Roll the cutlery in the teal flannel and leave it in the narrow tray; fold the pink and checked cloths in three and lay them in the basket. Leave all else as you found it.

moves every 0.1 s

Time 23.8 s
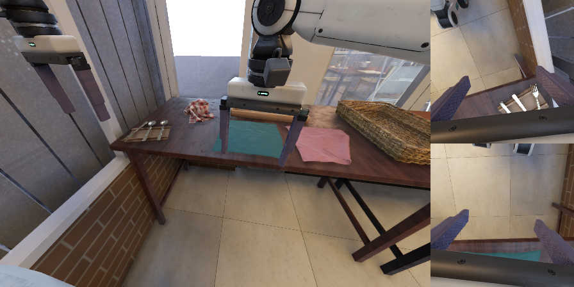C535 R524558320500600500406500534128e579503270 L413541344500600500406500534128e393486273 E520536

hold
R500498500 L500498500
R500494500e500494500 L500494500e500494500
R500487500e500487500 L500488500e500487500
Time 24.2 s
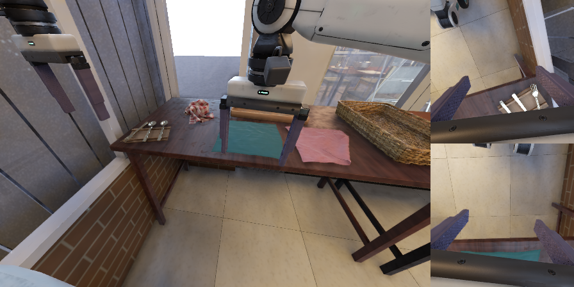C535 R524557320500600500406500534128e578504270 L413540344500600500406500534128e393486273 E520536

R500481500e500481500 L500482500e500481500
R500477500e500479500 L500477500e501479500
R500474500e499477499 L500474500e502478500
R500477500e499479500 L500476500e501479500
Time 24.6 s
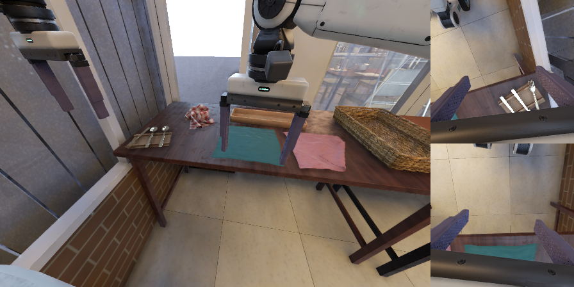C535 R524556320500600500406500534128e578504270 L413539344500600500406500534128e394486273 E520536

R500480500e500480500 L500479500e500480500
R500482500e500481500 L500482500e499481500
R500481500e500480500 L500481500e500481500
R500481500e500481500 L500481500e500480500
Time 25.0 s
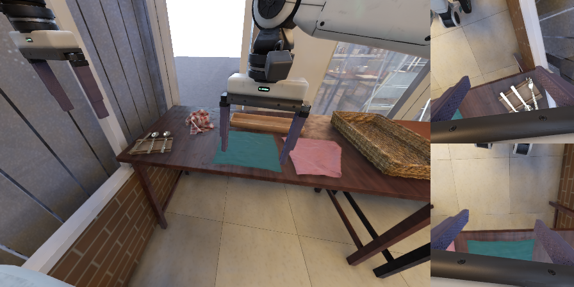C535 R524556320500600500406500534128e578504270 L413539344500600500406500534128e394486273 E520536

R500480500e500480500 L500480500e500480500
R500480500e500480500 L500480500e500480500
R500480500e500480500 L500480500e500480500
R500481500e500481500 L500481500e500480500
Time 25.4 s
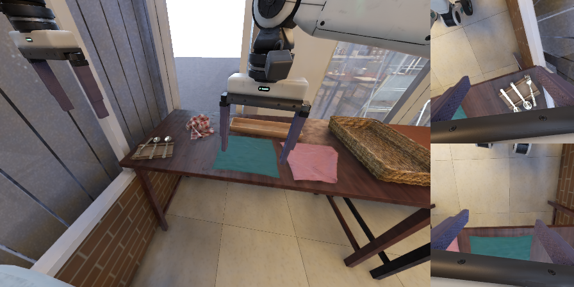C535 R524556320500600500406500534128e578502270 L413539344500600500406500534128e394485273 E520536

R500481500e500481500 L500481500e500480500
R500481500e500481500 L500481500e499481500
R500481500e500480500 L500481500e499481500
R500482500e501480500 L500482500e499480500
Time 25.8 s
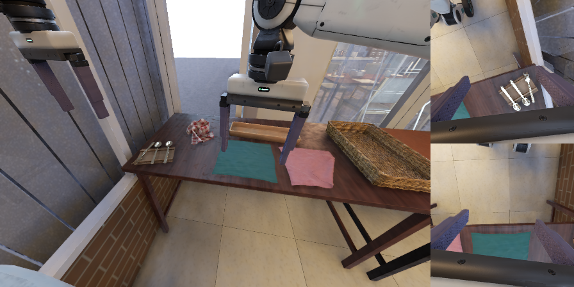C535 R524556320500600500406500534128e578504270 L413539344500600500406500535128e394486273 E520536

R500485500e502481501 L500485500e498480500
R500491500e501488501 L500491500e498487500
hold
hold
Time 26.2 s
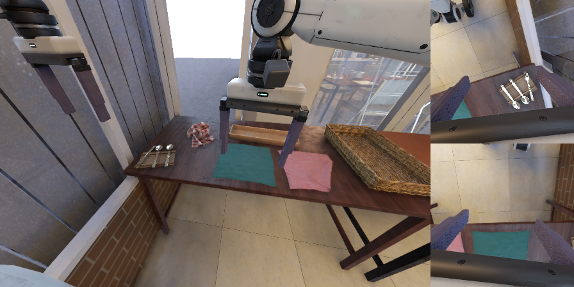C535 R524558320500600500406500534128e579503270 L413541344500600500406500534128e393486273 E520536

hold
hold
hold
B502500500
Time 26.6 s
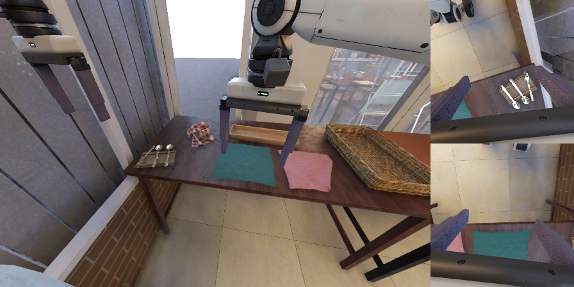C535 R524558320500600500406500534128e579503270 L413541344500600500406500534128e393486273 E520536

B511500499
B525500498
B540500496
B551500495
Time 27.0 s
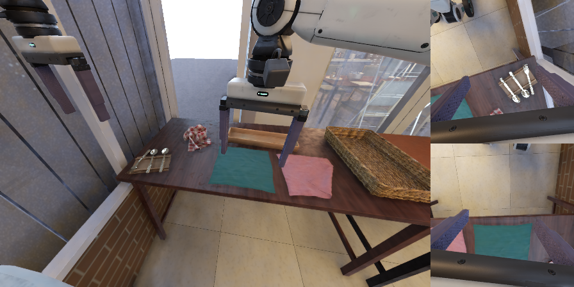C535 R524558320500600500406500534128e579503270 L413541344500600501406500534128e393486273 E520535

L501501502 B557500495
B558500495
B556499495
B550499495
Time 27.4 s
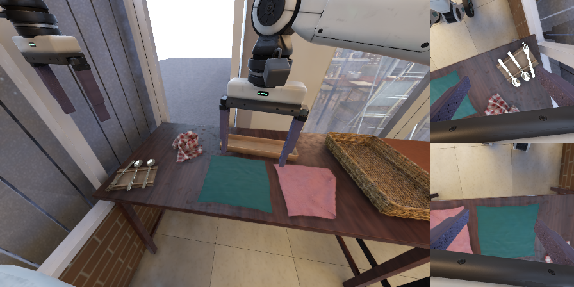C535 R524558320500600500406500534128e577503267 L413541344500600500406500534128e392486270 E520536

B540500496
B527500498
B512500500
B507500508
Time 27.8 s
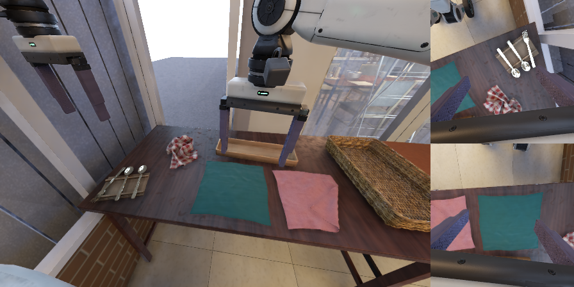C535 R524558320500600500406500534128e578503269 L413541344500600500406500534128e393485272 E520536

B515501524
B528501541
L499503504 B537501552
R500502503 B539502553
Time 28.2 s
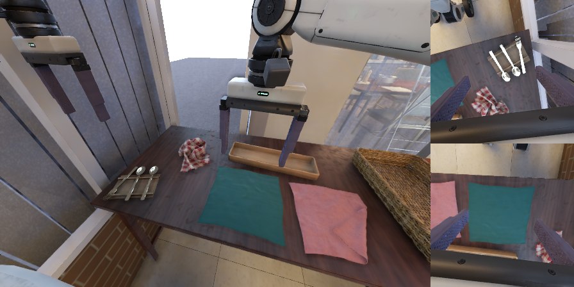C535 R524558320500600500406500534128e579503270 L413541344500600500406500534128e393486272 E520536

B532501545
R499499499 B520501528
hold
L501498498
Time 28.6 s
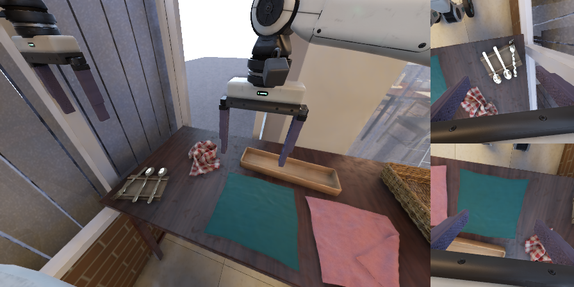C535 R524558320500600500406500534128e578503270 L413541344501600500406500534128e393486272 E520536

R501499498
hold
hold
hold
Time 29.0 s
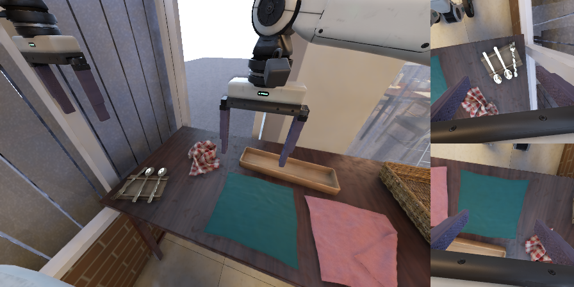C535 R524558320500600500406500534128e579503270 L413541344500600500406500534128e393486273 E520536

hold
E494502
E474512
E447525
E428534
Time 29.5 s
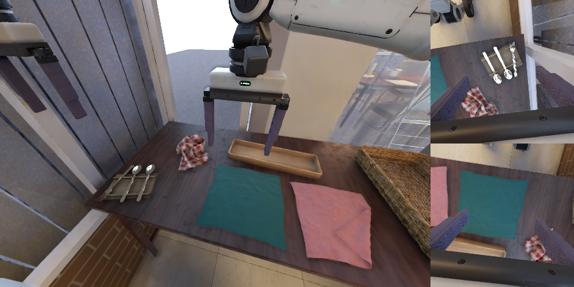C537 R516557322500600500403500526128e575503277 L403540336500600500403500526128e390485263 E515538

E429533
E450522
hold
hold
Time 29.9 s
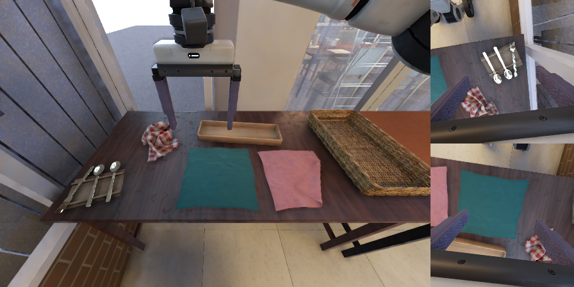C544 R493555324500600500400500501128e561500295 L380538310500600500400500501128e385483236 E500544

hold
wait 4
L499501499
L495503495500498500500
L491507490499496500500
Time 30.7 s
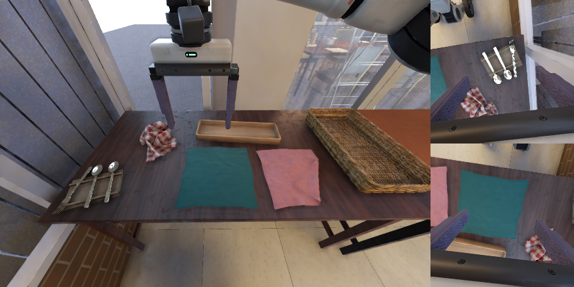C544 R492555324500600500400500500128e560500295 L378538308500600500400500499128e384483234 E500545

L487510485498494499500
L485514480498493499500
L484520477498492499500e486516482
L484525475497491499500e484521481
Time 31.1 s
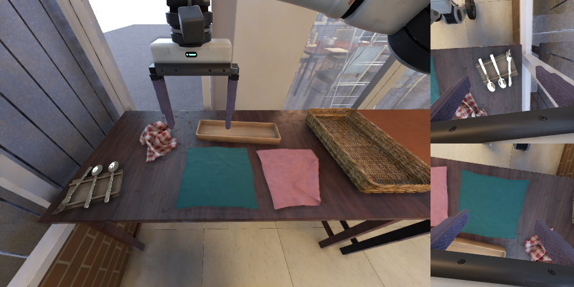C544 R492555324500600500400500500128e560500296 L372545300502600498401501489128e380488228 E500545

L486530474496491498500e483524482
L490535474496491498500e483528482
L495539475495492498500e483532484
L501541479495494497500e483535489
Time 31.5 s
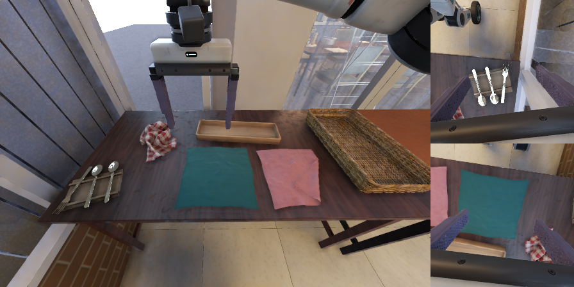C544 R492555324500600500400500500128e560500296 L368557291505600494403503477128e372500220 E500545

L508543485495496497500e484537493
L515543490495499498500e486538499
L521541495496501500500e488539504
L526538501497502501500e489540508
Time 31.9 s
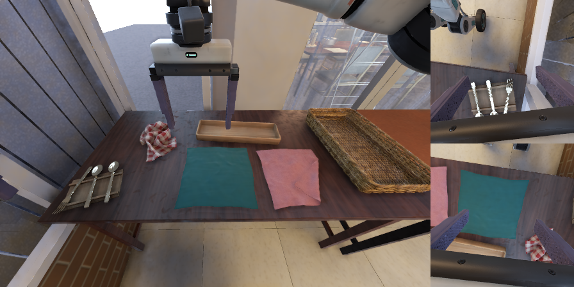C544 R492555324500600500400500501128e561500296 L374578285509599487404505473128e366517219 E500545

L529533506498504501500e491538514
L531527511499506502500e494532520
L532522513501508504500e496527523
L532517515502508505500
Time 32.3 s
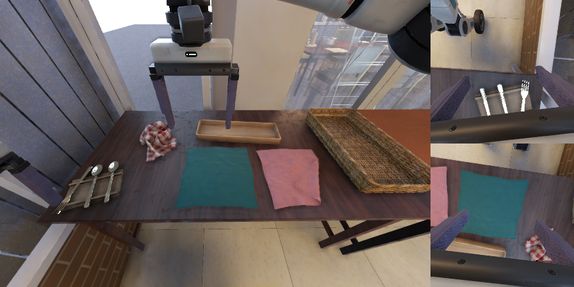C544 R492555324500600500400500501128e561500295 L385590288505599485402501479128e363531227 E500545

L530511516504508505500
L528507515505508506500e501514525
Re501498500 L525504514505508506500e503507523
L522502514505507505500e502504521
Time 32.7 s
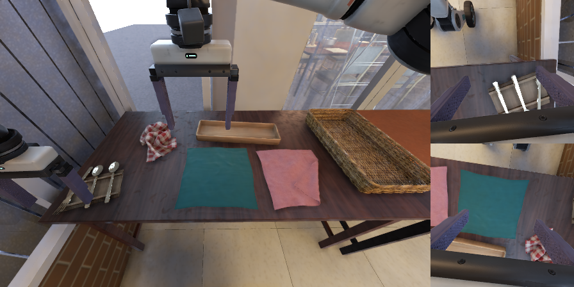C544 R492555324500600500400500500128e561500296 L399595295493599491401492493128e364539238 E500545

L519499513505506505500e502502520
L515498510504505504500
L510499507503504503500
L507499504502502502500
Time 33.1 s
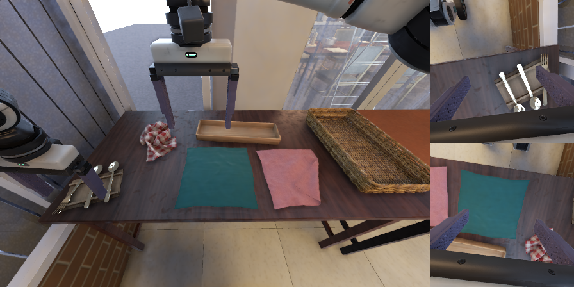C544 R492555324500600500400500500128e560500295 L406594300486599499401486500128e366539246 E500545

L503499502502501501500
hold
hold
hold
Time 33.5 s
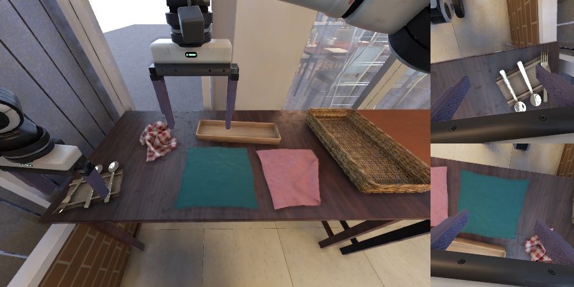C544 R492555324500600500400500500128e560500295 L407594300485599501401485500128e366539246 E500545

R503504499501497502476 L497502501499500499476
R507510498501493503460 L494504502499500499460
R512518497502488506460 L490506505500500499460
R517525495503484509460 L485509508500500499460
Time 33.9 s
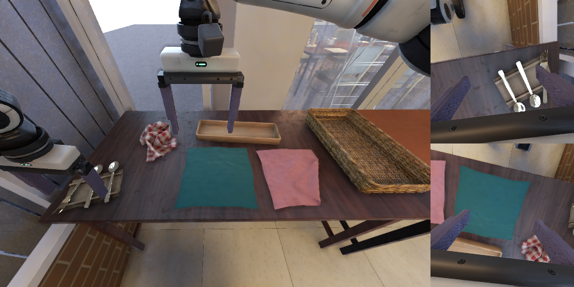C544 R494558323497600501400497493125e568503297 L405595301486599500401486501128e365539245 E500545

R522531493505479512460 L481511509500500499500
R525535491505476513460 L479512511500500499460
R526537490505475513460 L478513512500500499460
R526538491505475513460e556539484 L477514511500500499460
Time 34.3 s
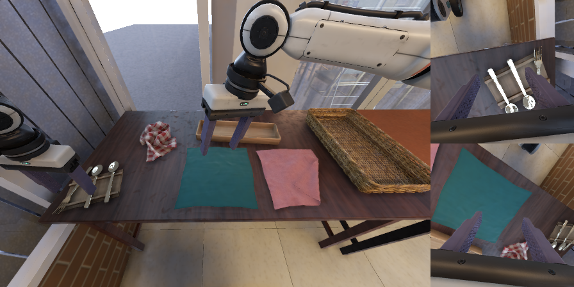C544 R505574320475597505412479457067e593517295 L395601306488599499401488501088e365539242 E500545

R526538491506475513467e551536478 L477513511501500499460
R526537491508476512500 L478513511501500499460
R526537491510477512500 L478513511500500499460
R526537491512477513500 L478513511500501499471
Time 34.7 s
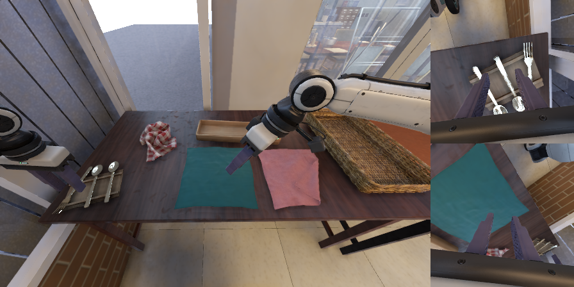C544 R516590316455589503439472426034e615533283 L385606311490600499400490501048e365540241 E500545

R526537492514478513500 L478513511
R525537492516479512500 L478513511501500501500
R525537492516479512500 L477513512
R525536491516480513500 L478513511
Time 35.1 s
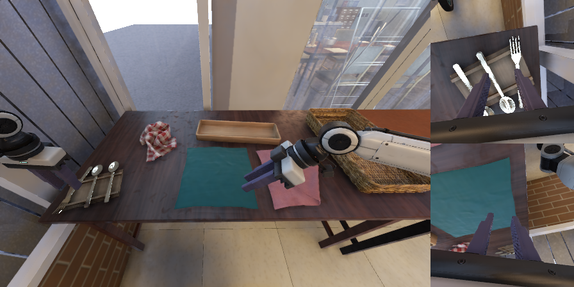C544 R527607312438578505471482406034e629545264 L376612316491600500400491501043e365541243 E500545

R523533493514482512500 L481512509
R520528494513484509500 L484510508
R514520496510488506500 L487507507
R508512497506493504500 L492504504e500497504
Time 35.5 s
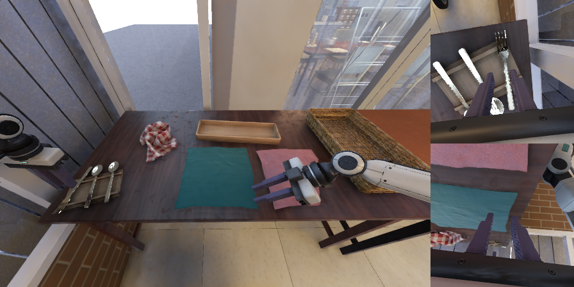C544 R536619309426567503494498400034e633550253 L369617319491600499400491501032e366543245 E500545

R504505499503496502500e500500499 L497502502e499497501
hold
hold
L500500500
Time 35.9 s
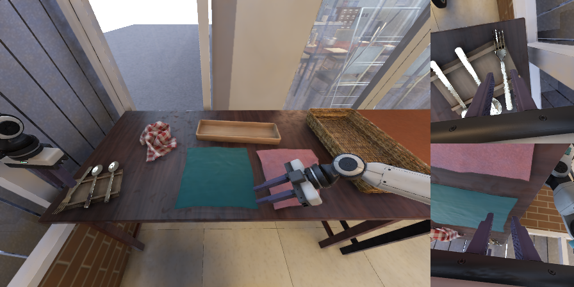C544 R537620309425566502498500400034e633550253 L368617320490600500400490501032e366542246 E500545

hold
hold
R499500499
hold
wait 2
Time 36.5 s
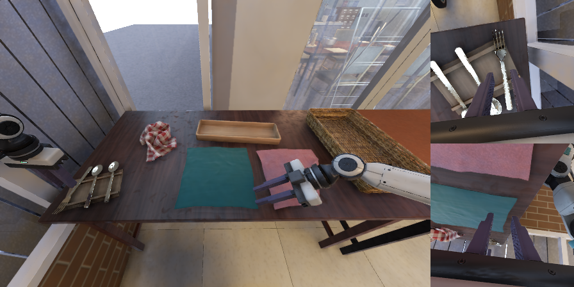C544 R537620309425566502498500400034e633550253 L368617320490600500400490501032e366542246 E500545

L499504500
L498509500
L497515499
L497519499
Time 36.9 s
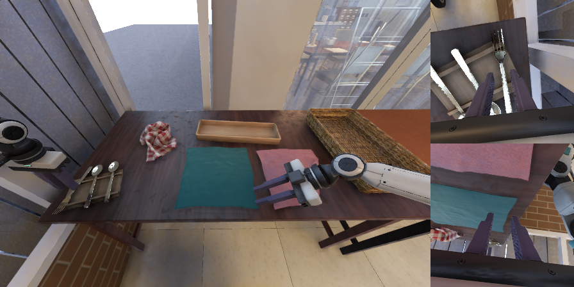C544 R537620309425566502498500400034e633550253 L367622320490600500400490501032e366543246 E500545

L498520500
L498518500
L499513500
L500508499
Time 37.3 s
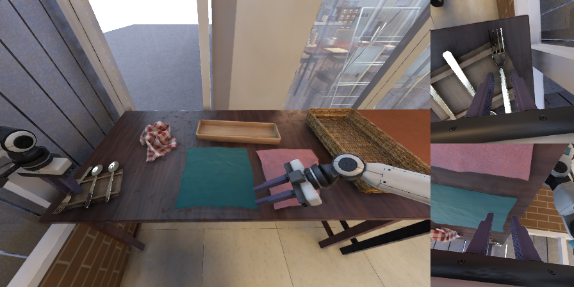C544 R537620309425566502498500400034e633550253 L366629320490600500400490501032e366545247 E500545

hold
L500501500
L500500500500500500468
hold
hold
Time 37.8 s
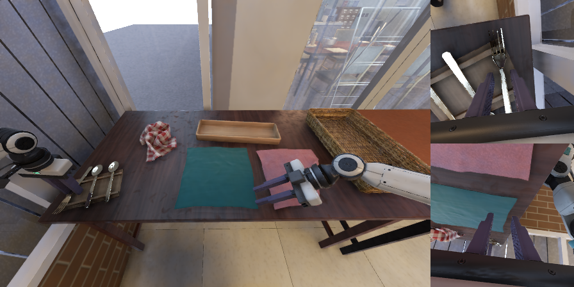C544 R537620309425566502498500400034e633550253 L366629320490600500400490501022e366545247 E500545

hold
hold
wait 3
L501495500
L502490501
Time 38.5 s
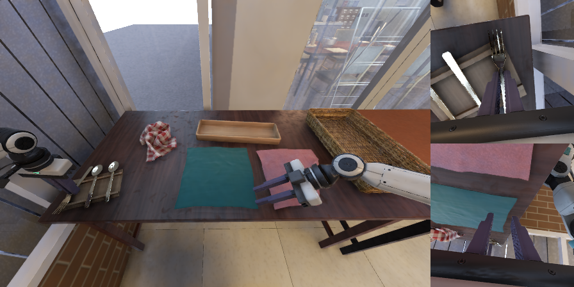C544 R537620309425566502498500400034e633550253 L366629319490600500400490501009e366545247 E500545

L508484501500502500500
L517480502500504500500
L530480503500508500500
L543481504499512499500
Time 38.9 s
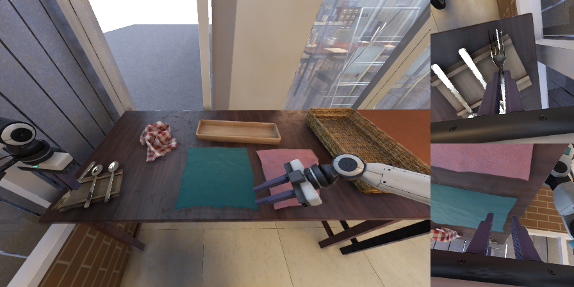C544 R537620309425566502498500400034e633550253 L374621320490600501401490508009e366543247 E500545

L552485505499514499500
L557488506500516500500
L560492506500518500500e508503523
L561495506499519499500
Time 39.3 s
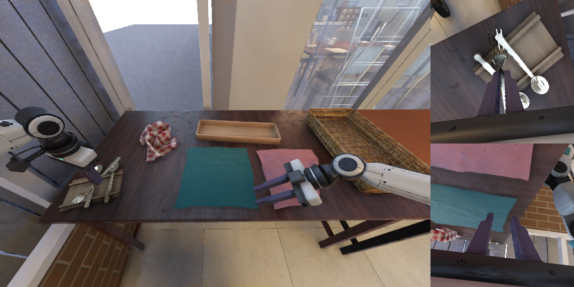C544 R537620309425566502498500400034e633550253 L398615323490599503406490531009e369545254 E500545

L560499507499520499500
L561503506499522498500
L561504506499522498500
L561505506499522499500
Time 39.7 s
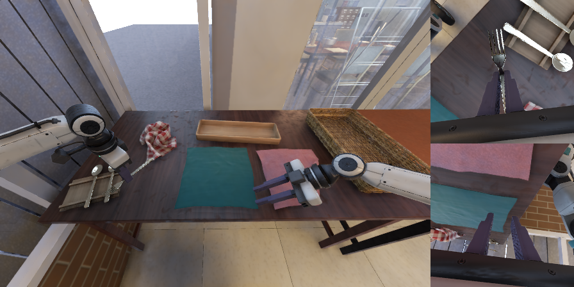C544 R537620309425566502498500400034e633550253 L425616325493600504420492560009e377549269 E500545

L561505506500522499500
L561505506500522499500e531507534
L560504506499522499500e534505533
L561504506499522499500e539506532
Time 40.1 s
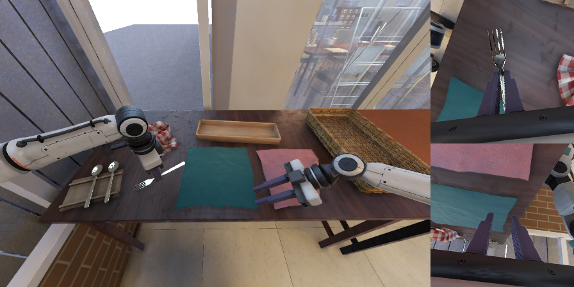C544 R537620309425566502498500400034e633550253 L451618327495600505444493583009e391553284 E500545

L561504506500522498500e541505529
L561504506500522498500
L560504507500522498500
L559505506500521499500
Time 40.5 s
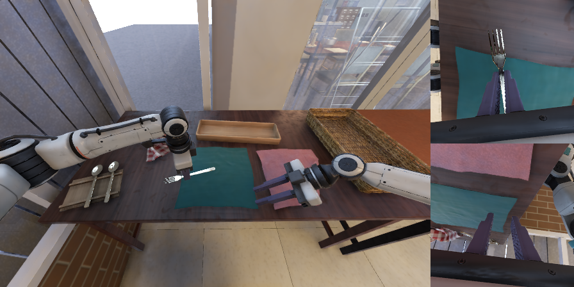C544 R537620309425566502498500400034e633550253 L478620330498600505475495597009e410555296 E500545

L554506505500519499500
L546508505500516499500
L532511503500512499500
L519515501500507499500
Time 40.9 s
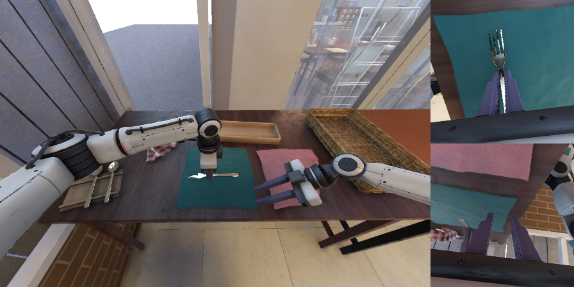C544 R537620309425566502498500400034e633550253 L498623332500600504499496600009e428557301 E500545

L508516501
L502514501
L500511500
L500507500
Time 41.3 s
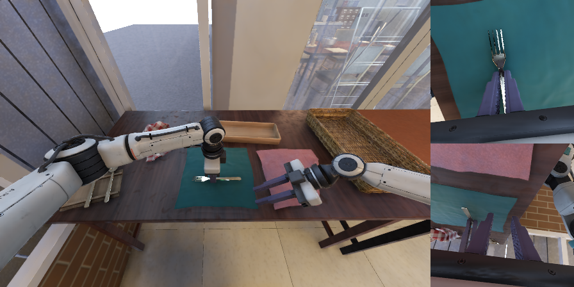C544 R537620309425566502498500400034e633550253 L500630332500600504501496600009e430560300 E500545

L500503500
hold
hold
hold
L500500500500501500515
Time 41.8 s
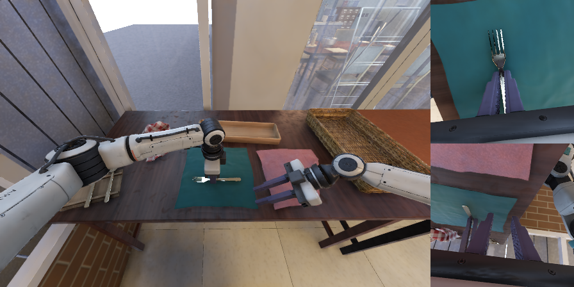C544 R537620309425566502498500400034e633550253 L500630332501600504501496600009e430560300 E500545

hold
hold
hold
hold
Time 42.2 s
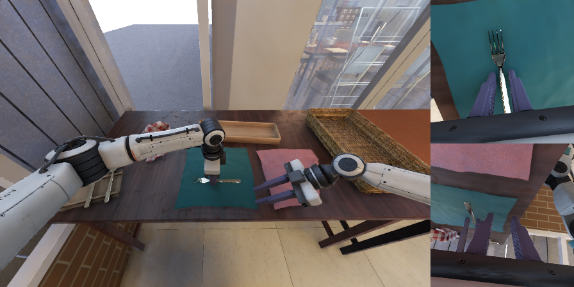C544 R537620309425566502498500400034e633550253 L500630332501600504502496600024e430560300 E500545

hold
L500498500
L500494500
L497489500500499500500
L494484500500497500500
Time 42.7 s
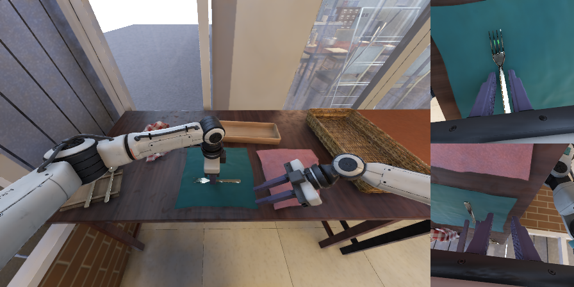C544 R537620309425566502498500400034e633550253 L500628332501600504502496600024e429559300 E500545

L486483499500493500503e485490500
L476485498500489500500
L465490498500485500500
L457495498499481500500
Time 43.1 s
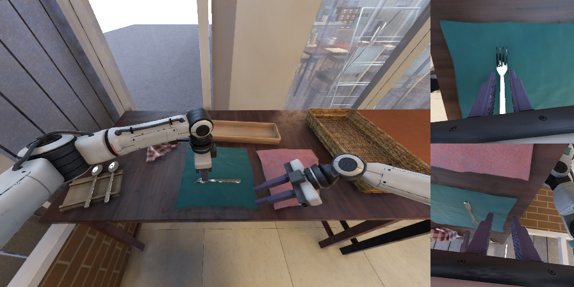C544 R537620309425566502498500400034e633550253 L490622331500600505486495599027e420556299 E500545

L452498497499478500500
L450498497499477499500
L450498497499478499500
L451498497499478500500
